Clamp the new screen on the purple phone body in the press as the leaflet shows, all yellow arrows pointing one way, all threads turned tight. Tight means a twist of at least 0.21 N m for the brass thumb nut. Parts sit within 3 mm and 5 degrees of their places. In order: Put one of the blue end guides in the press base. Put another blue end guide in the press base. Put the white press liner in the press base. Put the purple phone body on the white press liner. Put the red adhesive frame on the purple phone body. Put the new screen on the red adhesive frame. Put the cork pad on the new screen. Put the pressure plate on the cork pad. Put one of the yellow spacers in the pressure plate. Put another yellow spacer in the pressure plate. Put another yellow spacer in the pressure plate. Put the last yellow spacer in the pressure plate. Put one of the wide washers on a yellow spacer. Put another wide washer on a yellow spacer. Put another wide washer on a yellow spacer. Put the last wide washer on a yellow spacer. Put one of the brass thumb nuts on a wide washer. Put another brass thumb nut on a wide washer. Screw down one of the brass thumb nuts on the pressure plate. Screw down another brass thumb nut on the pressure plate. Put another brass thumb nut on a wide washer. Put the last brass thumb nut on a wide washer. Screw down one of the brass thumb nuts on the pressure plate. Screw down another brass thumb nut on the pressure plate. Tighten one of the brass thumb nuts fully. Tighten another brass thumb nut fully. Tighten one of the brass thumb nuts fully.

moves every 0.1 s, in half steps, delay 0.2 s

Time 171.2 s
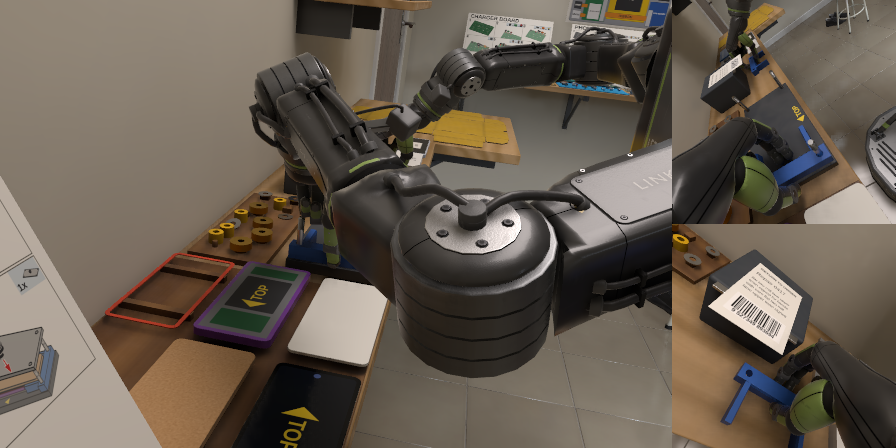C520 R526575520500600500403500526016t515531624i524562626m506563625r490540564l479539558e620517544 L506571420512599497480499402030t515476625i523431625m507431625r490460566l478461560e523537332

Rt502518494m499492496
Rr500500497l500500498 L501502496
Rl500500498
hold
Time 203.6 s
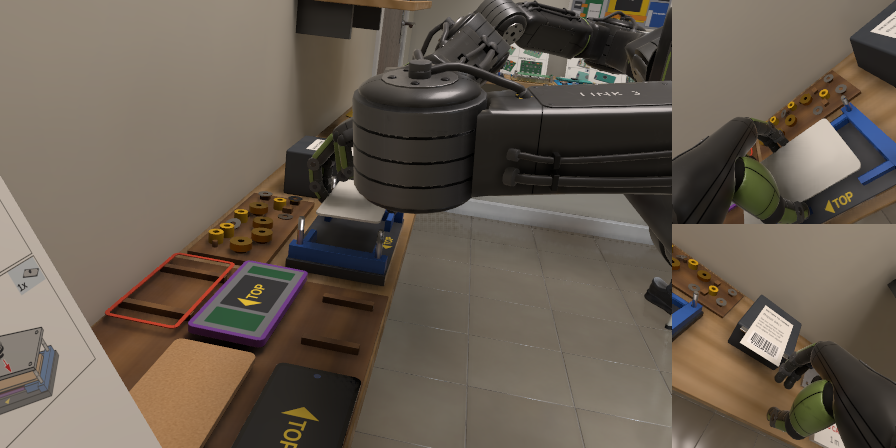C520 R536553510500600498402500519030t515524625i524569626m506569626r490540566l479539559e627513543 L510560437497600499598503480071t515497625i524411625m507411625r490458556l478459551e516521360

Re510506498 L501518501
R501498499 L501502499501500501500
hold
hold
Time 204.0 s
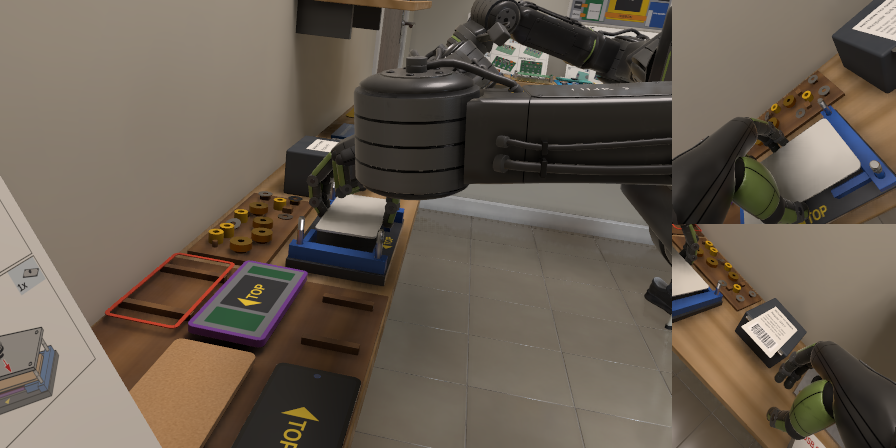C520 R538551517500600499400500494030t515524625i524569626m506569626r490540566l479539559e633518542 L510567443497600500598503480071t515497625i524411625m507411625r490457556l478459551e516522364

hold
hold
L500496494
hold
hold
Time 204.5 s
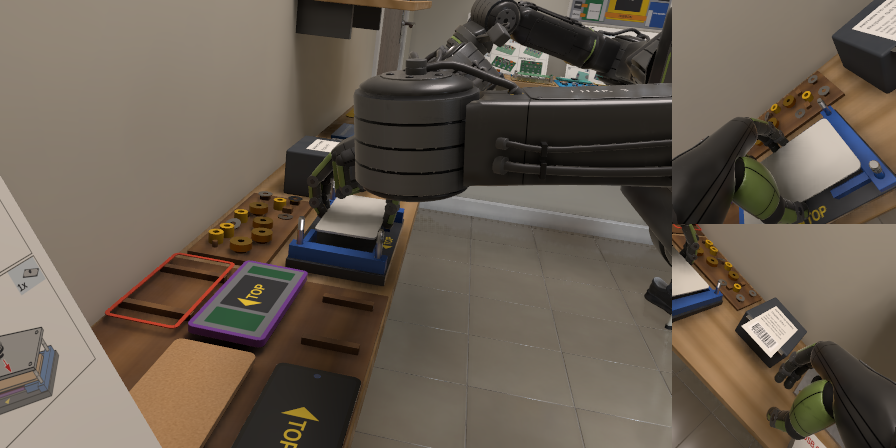C520 R538551517500600499400500494030t515524625i524569626m506569626r490540566l479539559e633518542 L510568443496600500598503480071t515497625i524411625m507411625r490458556l478459551e516522364

hold
L500508497503500500500
L500518494504502499500
L500522494
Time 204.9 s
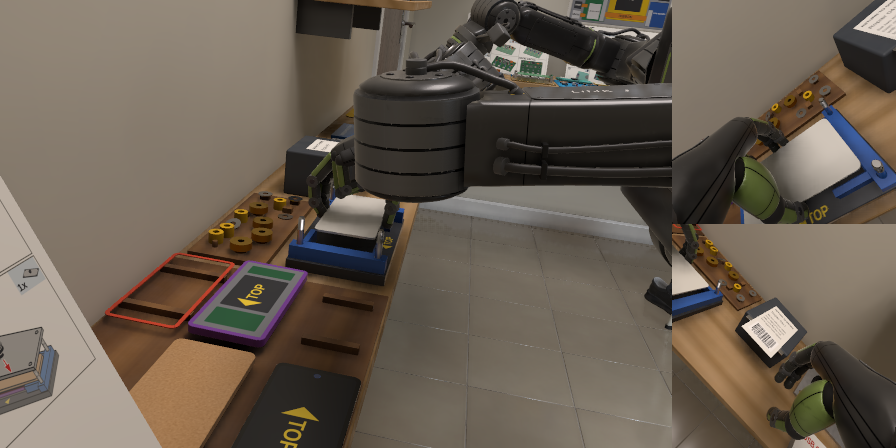C520 R538551517500600499400500494030t515524625i524569626m506569626r490540566l479539559e633517542 L510567443496600500598504480071t515497625i524411625m507411625r490458556l478459551e516523363

L500520497
L501510499
L501502499
hold
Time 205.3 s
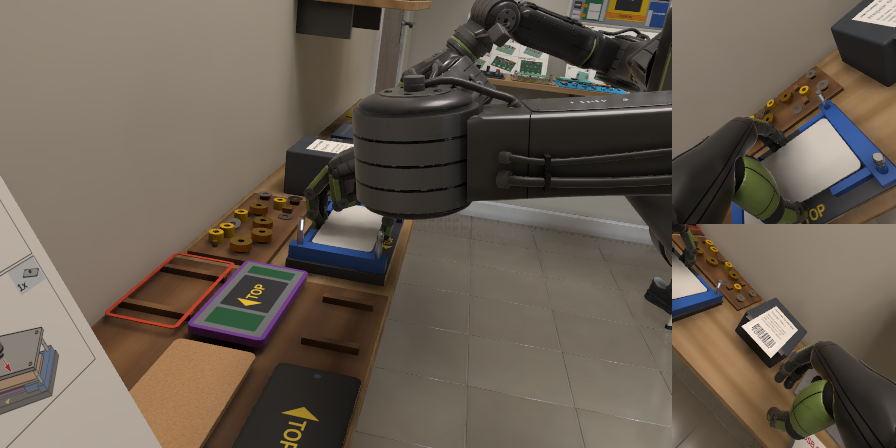C520 R538551517500600499400500494030t515524625i524569626m506569626r490540566l479539559e633517542 L510572442497600502598503480071t515497625i524411625m507411625r490458556l478459551e517525362

hold
Lt501495500i500502500m500503500
Lt499500500i500499500m500500501
Lt500502500i500498500m500498500
Lt500504500i500496500m500496500
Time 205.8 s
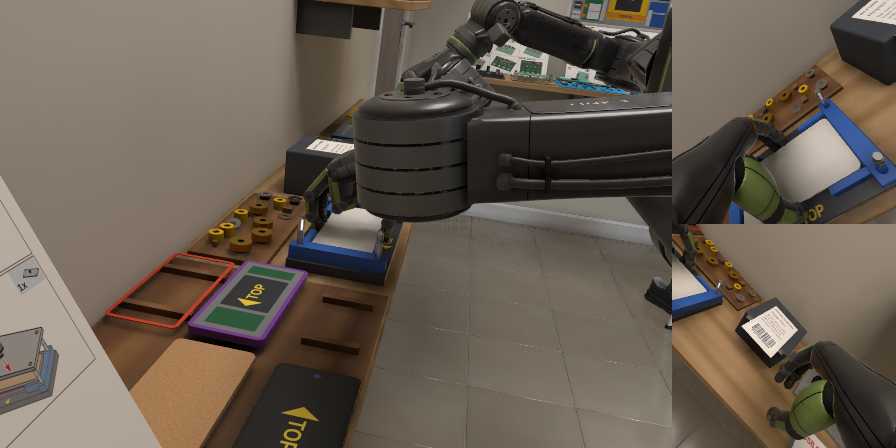C520 R538551517500600499400500494030t515524625i524569626m506569626r490540566l479539559e633517542 L510572442497600502598503480072t515498624i524411625m507411625r490457556l478459551e517525362

Lt500505500i500496500m500495499
hold
Li500498500m500498500
Lt500501500
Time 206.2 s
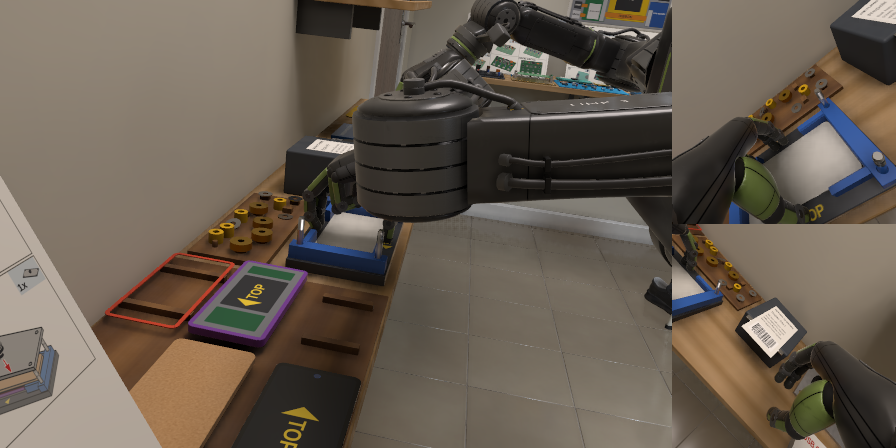C520 R538551517500600499400500494030t515524625i524569626m506569626r490540566l479539559e633517542 L510572442497600502598503480081t515502624i524406625m507406625r490457556l478459551e517525362

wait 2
L496472487t500502500i500498500m500498500r500500503l500500503
L488450472t500503500r500501504l500501503
L472456440500500500500t501500500r500502507l501502506e496470438
L458476412499500499500t500498500
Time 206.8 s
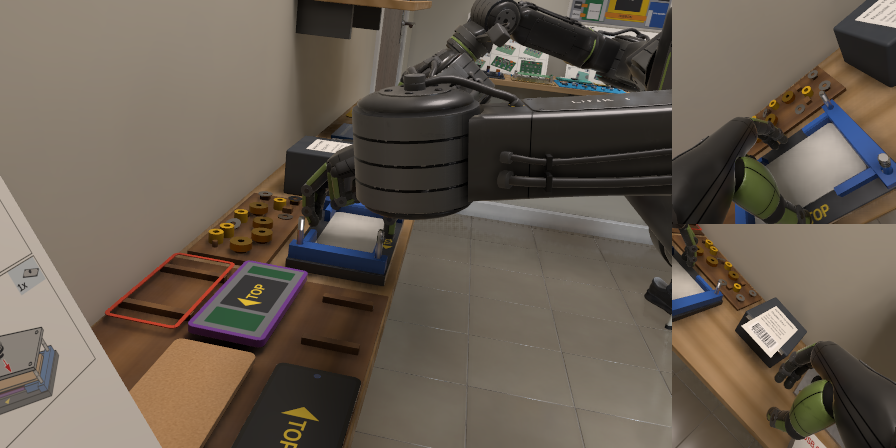C520 R538551517500600499400500494030t515524625i524569626m506569626r490540566l479539559e633518542 L509569441497600502598503480086t515505624i524404625m507404625r490458558l478459552e516525361

L449484398499500499500r500499503l500500503
R501498496 L449486398499500499500r500500502l500500502
L449486400499498499500r500500502l500500502e525486399
L450486402497498497500e530486409
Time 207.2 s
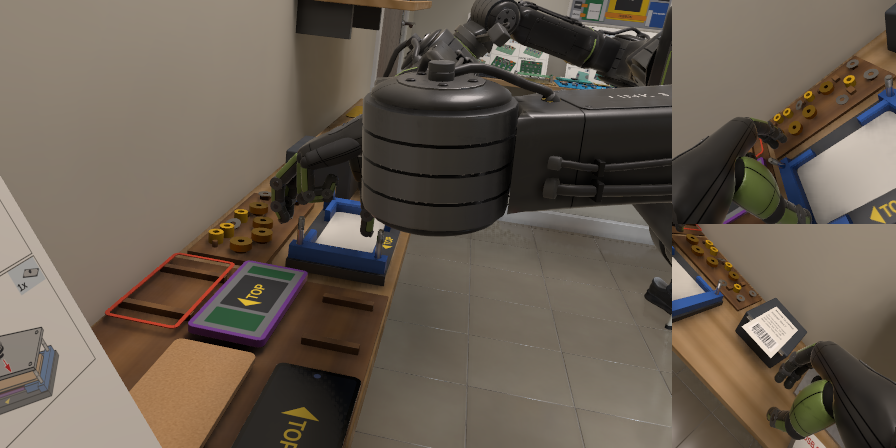C520 R538551517500600499400500494030t515524625i524569626m506569626r490540566l479539559e633517542 L500564422498600501598502480086t515504624i524403625m507403625r490459564l478460557e517520343

L450484399r500501501e537488410
L452490403500500497500e540492419
L463510426e533496440
L478530454e522510466
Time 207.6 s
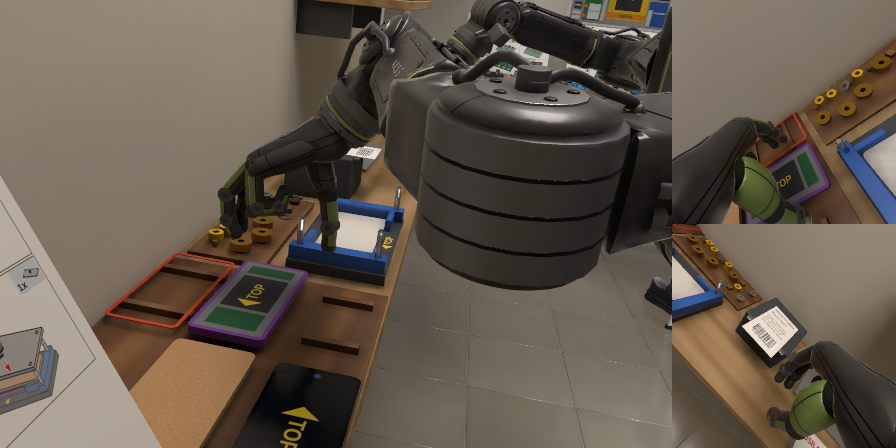C520 R538551517500600499400500494030t515524625i524569626m506569626r490540566l479539559e633517542 L489561401500600500598500480086t515504624i524403625m507403625r490460566l479461559e524518322

L491524478
hold
hold
hold
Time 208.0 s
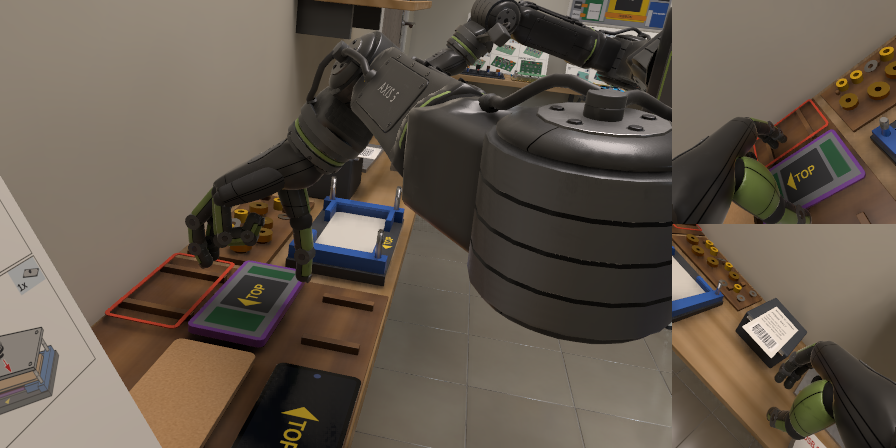C520 R538551517500600499400500494030t515524625i524569626m506569626r490540566l479539559e633517542 L484565392501600500598499480086t515504624i524403625m507403625r490460566l479460559e529519313

L501510499
L501522499
L501528499500502500500
L501526499
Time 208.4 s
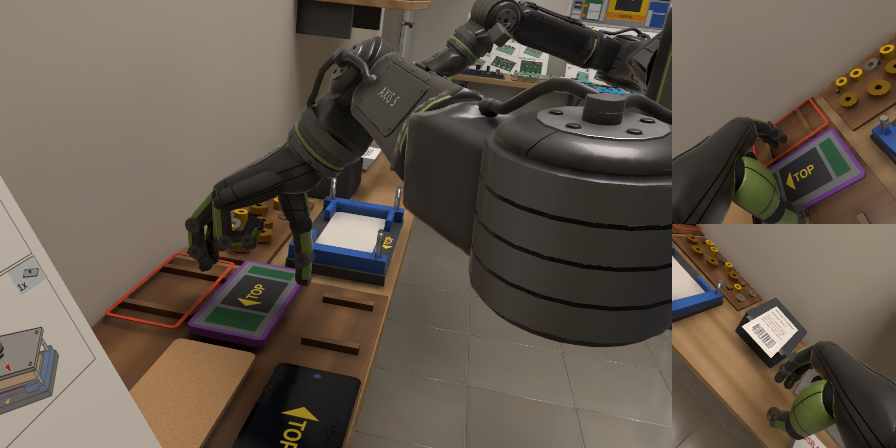C520 R538551517500600499400500494030t515524625i524569626m506569626r490540566l479539559e633517542 L485567392500600500598500480086t515504624i524403625m507403625r490460566l479460559e529519313

L501520499
L501514499
L507506498
L511500497
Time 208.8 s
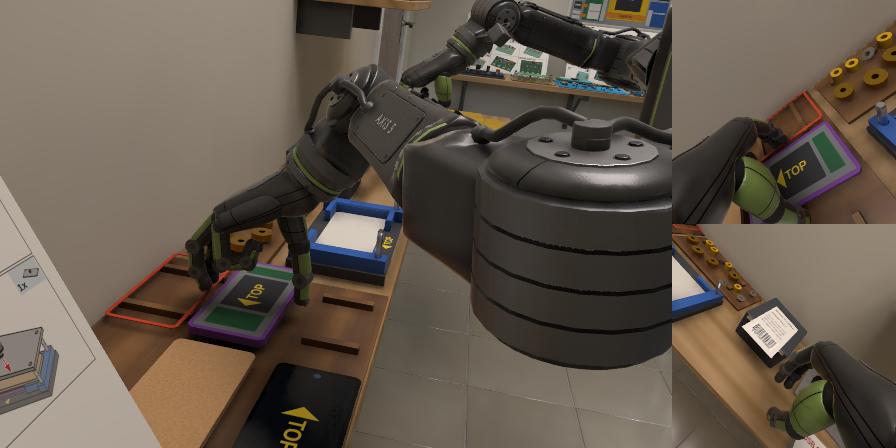C520 R538551517500600499400500494030t515524625i524569626m506569626r490540566l479539559e633517542 L485572392501600500598499479086t515504624i524403625m507403625r490460566l479460559e529522313

L513498496
L513498496
L508500497
L506504497
